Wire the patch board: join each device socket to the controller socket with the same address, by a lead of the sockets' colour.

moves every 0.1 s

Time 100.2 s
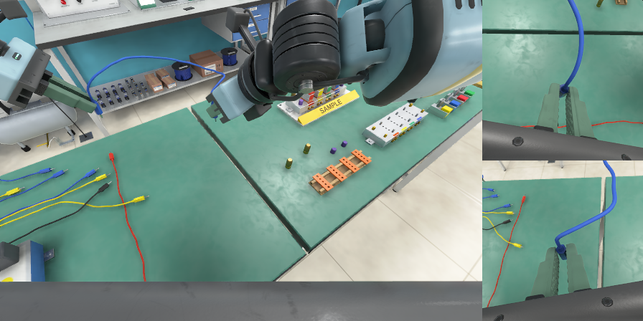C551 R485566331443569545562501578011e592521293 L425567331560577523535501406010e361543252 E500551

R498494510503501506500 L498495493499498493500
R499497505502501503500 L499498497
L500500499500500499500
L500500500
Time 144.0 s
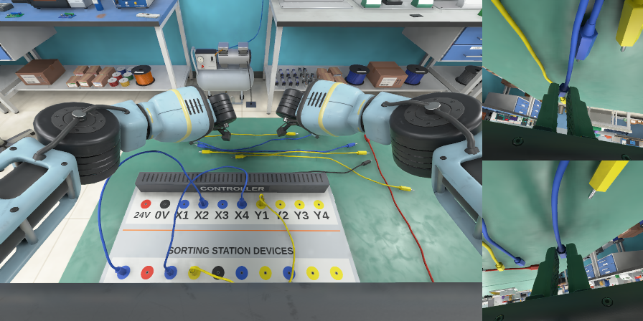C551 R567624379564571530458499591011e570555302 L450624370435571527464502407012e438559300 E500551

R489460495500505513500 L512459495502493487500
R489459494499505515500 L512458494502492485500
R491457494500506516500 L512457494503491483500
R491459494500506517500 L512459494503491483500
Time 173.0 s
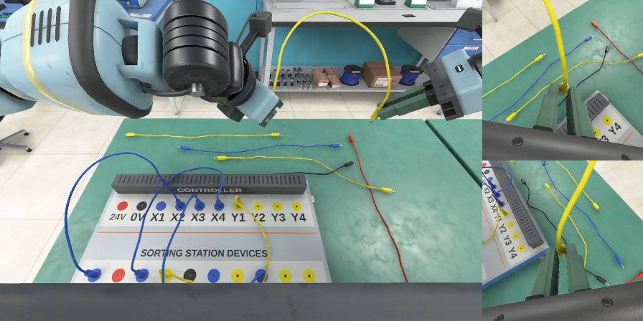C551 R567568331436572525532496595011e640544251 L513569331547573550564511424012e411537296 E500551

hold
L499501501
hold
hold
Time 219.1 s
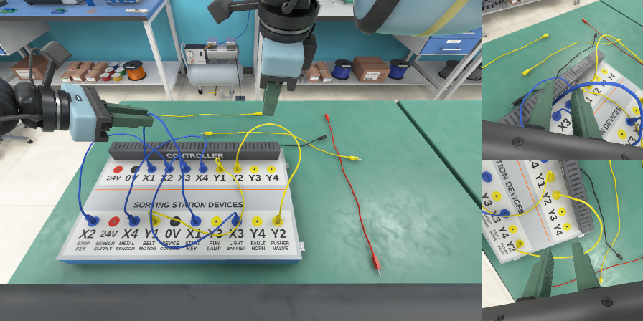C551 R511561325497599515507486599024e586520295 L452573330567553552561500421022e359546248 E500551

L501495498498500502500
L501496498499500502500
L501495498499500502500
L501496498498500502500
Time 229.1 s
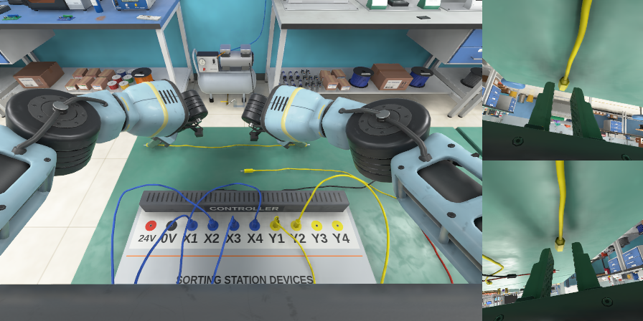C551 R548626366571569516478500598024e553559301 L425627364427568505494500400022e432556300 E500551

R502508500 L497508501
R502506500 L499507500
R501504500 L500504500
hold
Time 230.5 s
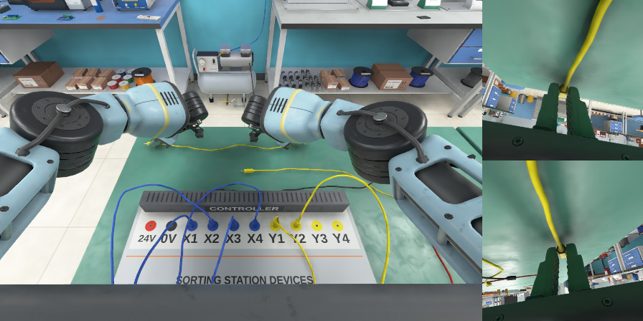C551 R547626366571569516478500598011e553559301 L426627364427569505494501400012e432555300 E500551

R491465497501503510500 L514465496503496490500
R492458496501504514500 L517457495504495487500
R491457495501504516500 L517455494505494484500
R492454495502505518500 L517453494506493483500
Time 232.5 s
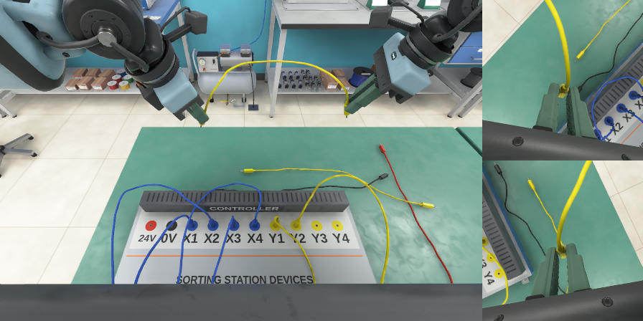C551 R556571339464591520522488597011e629538270 L480571328528590532552514416012e391525284 E500551

R513484482502504518500 L531485476506494483500
R513485482502504516500 L529485477505494484500
R512487484501504515500 L526487479504494485500e503498501
R508489489501503511500 L519490484503496489500e504496501
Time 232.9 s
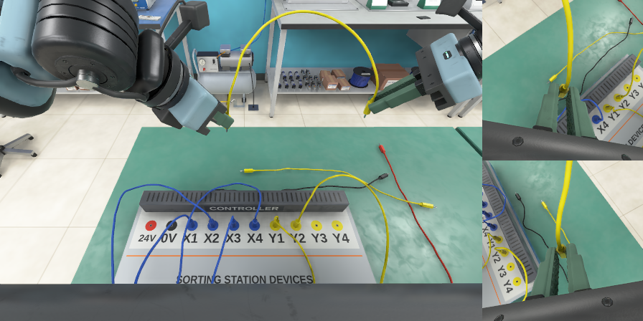C551 R562564331443578525530492595011e638542256 L493565318545578543562507422012e391525284 E500551

R505494493500502507500 L512494490502498493500
R502498497 L505498496501499496500
R500498499500500501500
hold
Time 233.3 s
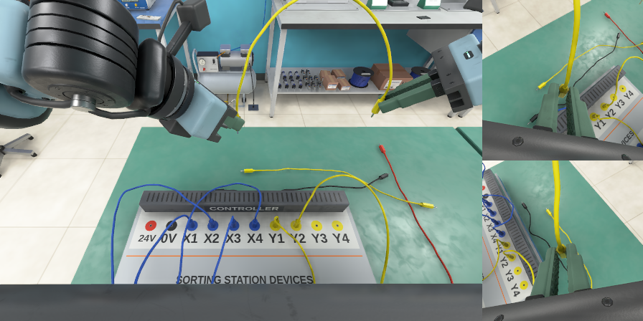C551 R563561328437573526533495594011e640543252 L497562314551572547565503424012e392524284 E500551

hold
hold
hold
L500500500
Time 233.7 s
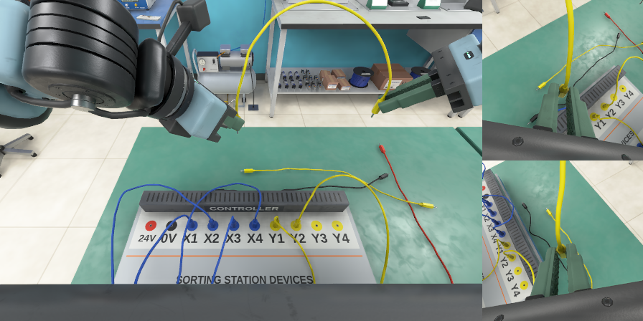C551 R563562328437573526533495594011e640543252 L497562314551572547565503424012e392524284 E500551

hold
hold
hold
B498500500
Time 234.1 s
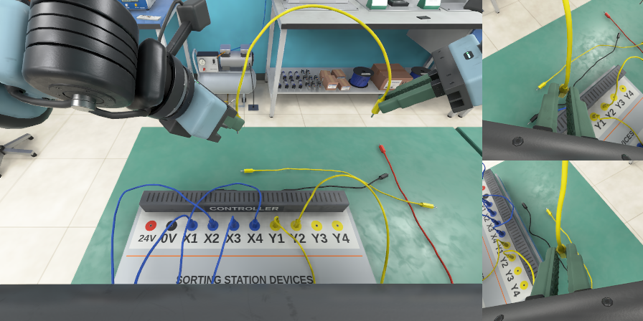C551 R563562328437573526533495594011e640543252 L497562314551572547565503424012e392524284 E500551

B491501500
B478504500
B464507501
B452508501
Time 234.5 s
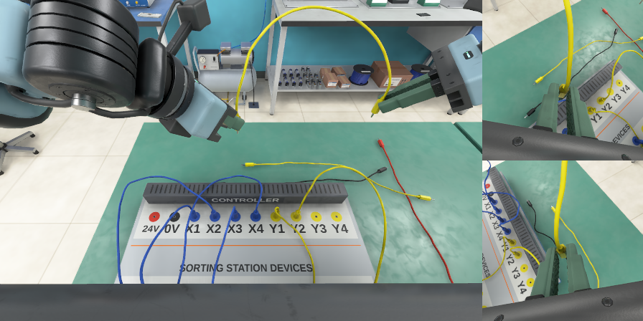C551 R563562328437573526533495594011e640543250 L497563314551572546565502424012e392524282 E500551

B444509501
B440510501
B440511501
B444510501
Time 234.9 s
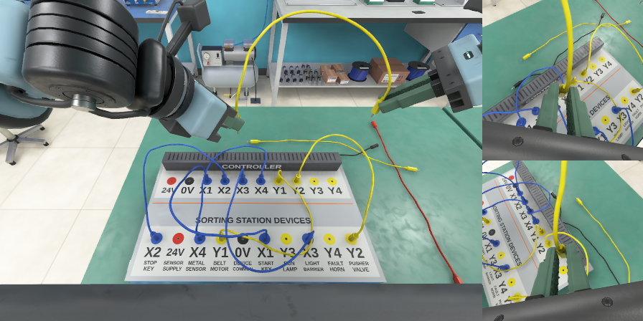C551 R563562328437573526533495594011e640543252 L497562314551572547565503424012e392524284 E500551

B451508501
B460507501
B472505501
B487502500
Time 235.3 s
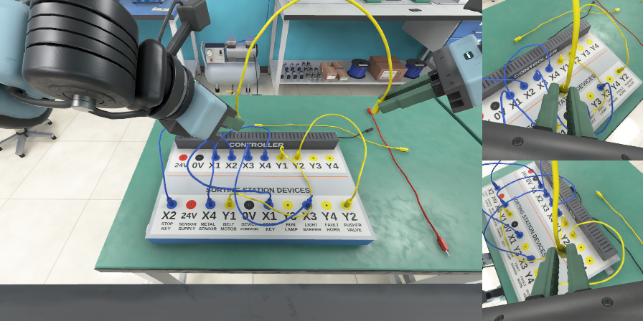C550 R563561328437573527533494594011e640543253 L497562315551572547565503424012e392525285 E500551

hold
hold
hold
hold
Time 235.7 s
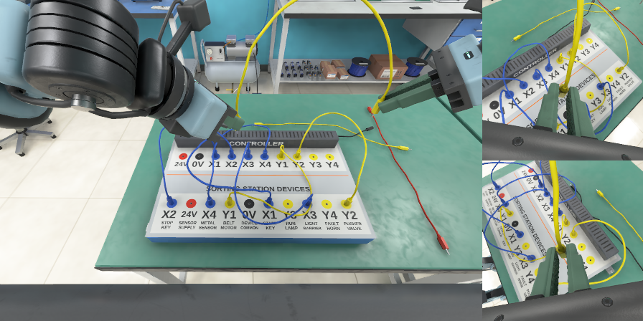C551 R563562328437573526533495594011e640543251 L497562314551572546565503424012e392524283 E500551

hold
R500500500
hold
hold
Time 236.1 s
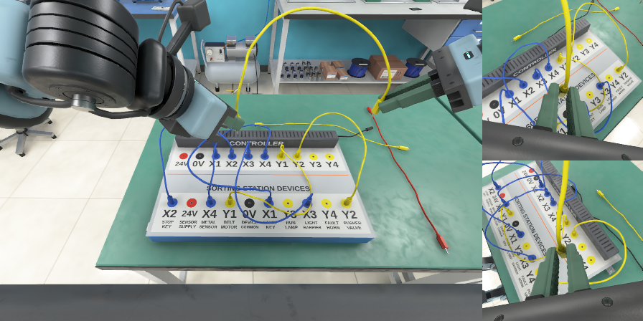C551 R564562328437573526533495594011e640543252 L497562314551572547565503424012e392524284 E500551

hold
hold
hold
hold
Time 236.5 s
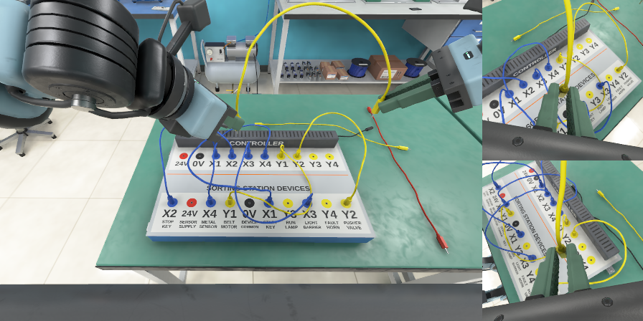C551 R564562328437573526533495594011e640543252 L497562314551572547565503424012e392524284 E500551

hold
hold
hold
hold
R499503501 L506501498
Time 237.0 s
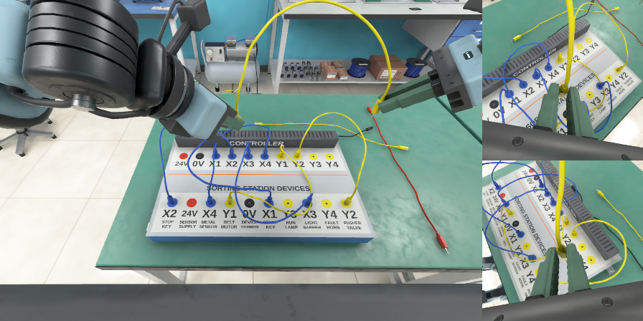C551 R563562328437573526533495594011e640543252 L498562314551572547565503424012e392524284 E500551

R498507503 L513502496
R496514506 L525503493
R495521510 L535504490500500501500
R493527512 L542507488e545492518
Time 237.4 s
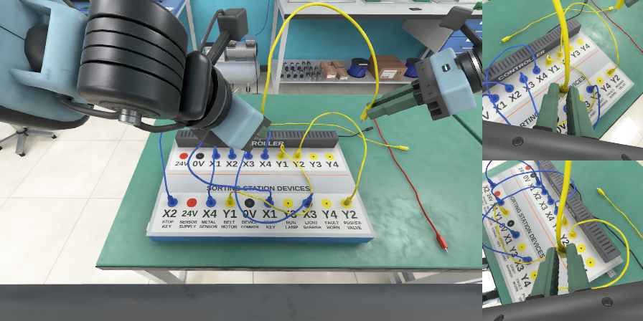C551 R561569331437573526533495594011e639544254 L510564311551573546565503424012e402523289 E500551

R492530514e498505506 L544510488e547494516
R491531514e495507511 L541517488499500501500e545501514
R491530514e494509512 L535523490e540508512
R491535513 L523534493e527518511
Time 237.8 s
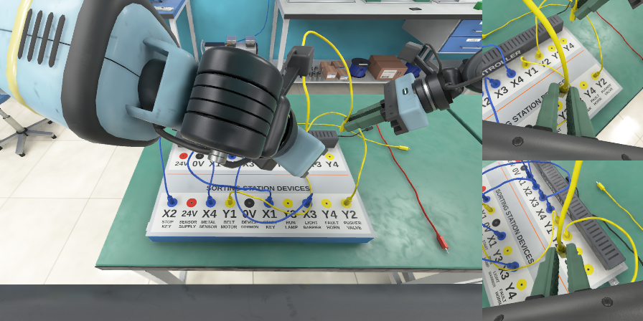C551 R557583337437573526533495594011e637548259 L526573306550574546565503424012e422523296 E500551

R492531514500500501500 L511538497e515522508
R491533513 L504542499e508526507
R492533512 L501544499e505528506
R493532511 L500544500e503529505
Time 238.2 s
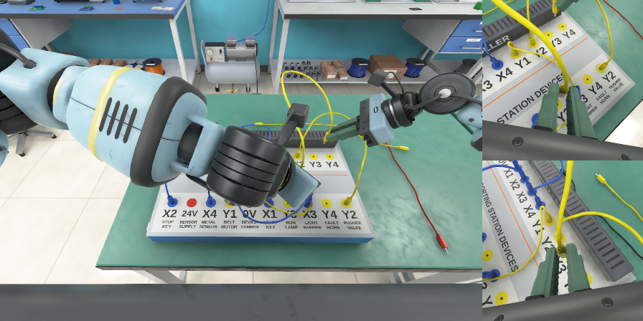C551 R554597343436572526533496594011e633553264 L528591306550574546565503424012e427534299 E500551

R494530509 L500542500e503529504
R496528506 L499541500e503529502
R499525503 L499538499e502527501
R500517501 L500528500
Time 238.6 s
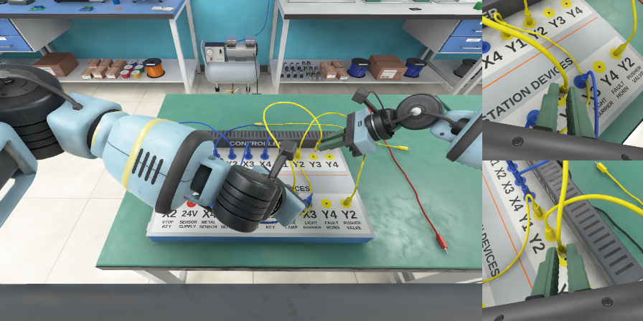C551 R552609345436572526533496594011e631557267 L528609306550574546565503424012e428547300 E500551

R500512499 L500518500
R500504500 L500508500
hold
hold
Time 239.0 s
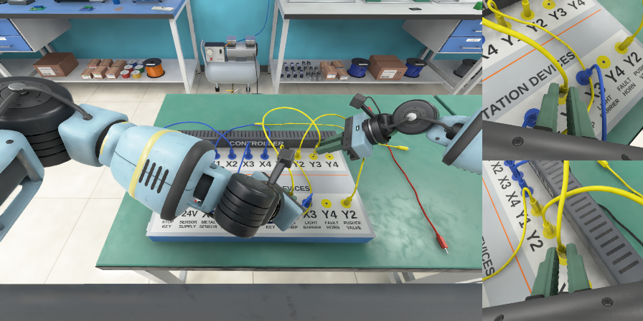C551 R552611345436572526533495594011e630559268 L528612306550573546565503424012e429551300 E500551

hold
hold
hold
L500500501
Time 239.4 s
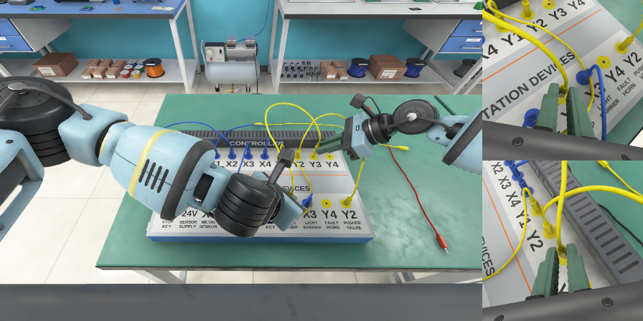C551 R552611345436572526533496594011e630559268 L528612306550573546565503424012e429551300 E500551

hold
hold
hold
hold
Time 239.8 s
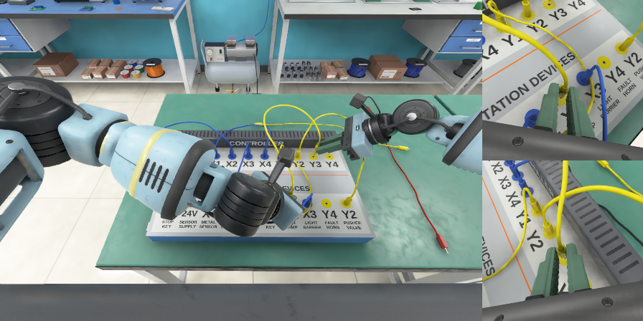C551 R552611345436572526533495594011e630559268 L528612306550573546565503424012e429551300 E500551

hold
R500502500 L500502499
R500504500 L500504499
R500505500 L500505499
R500505500 L500505500
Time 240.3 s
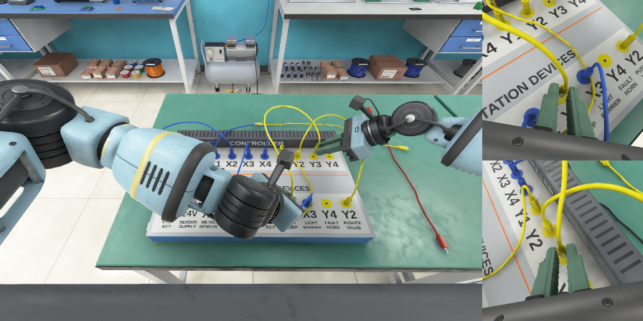C551 R552612345436572526533496594011e630559268 L528613306550574546565503424012e429552300 E500551

R500506500 L500506500
R500507500 L500507500
R500510499498500500500 L499509500499500501500
R500514498497500499500 L499513500498500502500
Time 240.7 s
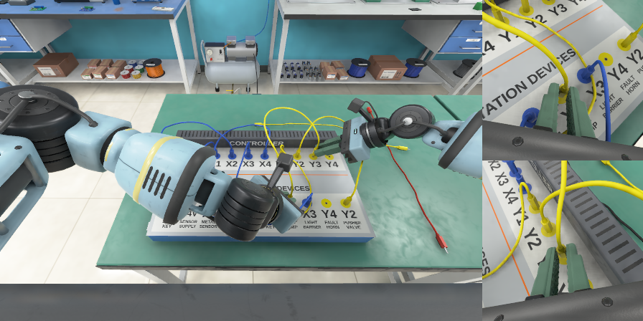C551 R552614346435572526533496594011e630560268 L528615306551573546565503424012e429554301 E500551

R500518497496500498500 L499516500497500502500e503503500
R500520496496500498500 L498517499497500503500e503502501
R501524496495500498500 L498520499496500503500
R501527496494500497500 L498523500495500504500
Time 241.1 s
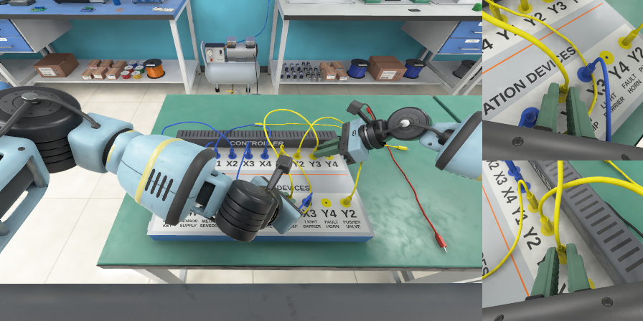C550 R552615347435571526534497594011e630561269 L529616307551572546565503424012e429554301 E500551

R501528495 L498524500
R501528495 L498523500
hold
hold
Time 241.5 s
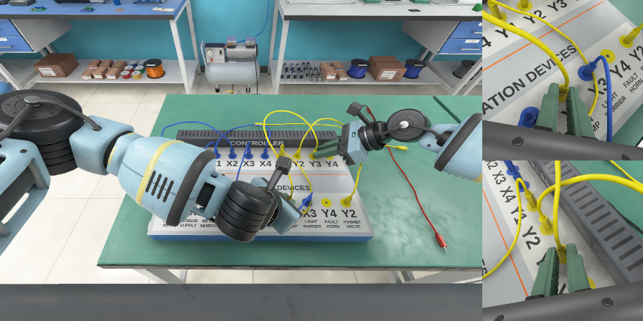C550 R552616347435571526535497594011e630562269 L529617307551572546565503424012e429555301 E500551

R501526495494498495500
R501525495
R501522496496499496500 L498518500
R501518497497499496500 L498514500496500504500
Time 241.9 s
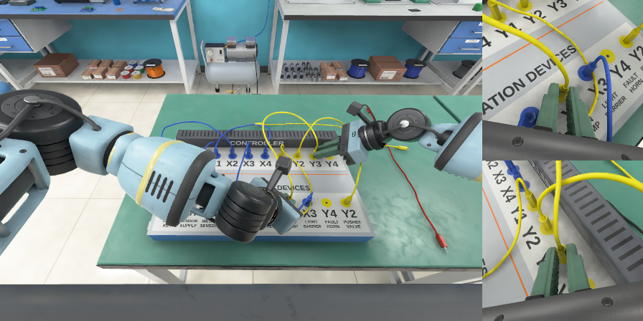C550 R552616346435571526535497594011e630562269 L529617307551572546565503424012e429555301 E500551

R501512498498499496500 L499509500498500503500
R501507499500499497500 L499504501
R501503500501499498500 L499501501499500502500
R501500500 L499499501
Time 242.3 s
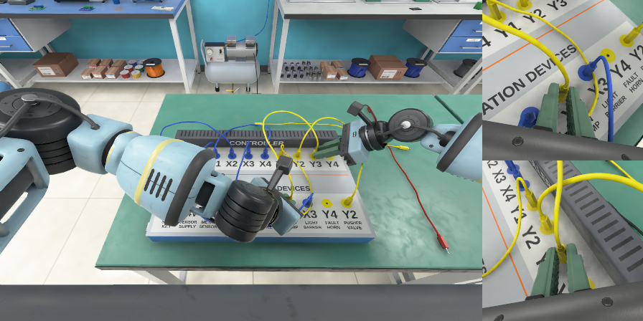C551 R552616345435571526534496594011e630561267 L529616305551573545564502424012e429555300 E500551

L499498501501499501500
hold
R501500500501500499500
L499498501501500500500
hold
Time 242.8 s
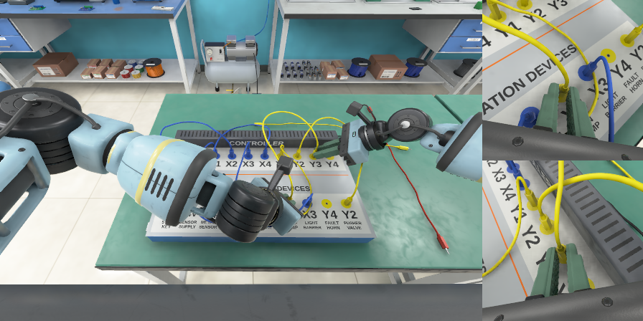C551 R552616345436572526533496594011e630561267 L528616305550574545565503424012e429554300 E500551

hold
R500500500500500500500 L500500500500500500500
hold
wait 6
R500500500500500500510 L500500500500500500510
